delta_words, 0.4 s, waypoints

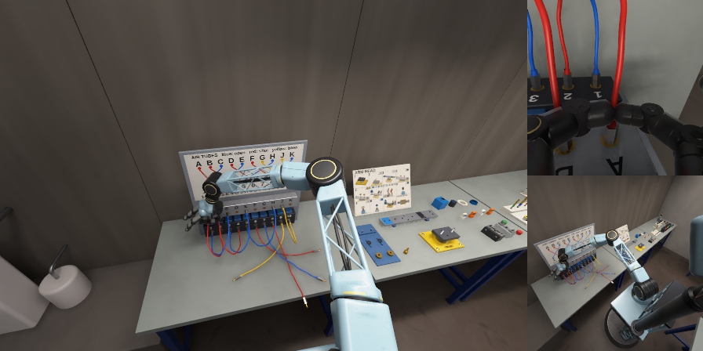R -284 811 720, -27 96 7, -94 -25 -24, 0, tips 0 -12 158, 30 96 176, 0 8 159, -30 109 170. Base. Head -9 36. Camera 1004, 0 58 81, 100 0 0

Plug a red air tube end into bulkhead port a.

R right 2 near 4 ccw 1 open 22t500488499i500529481m500514500r500515488 B500500500 E499500
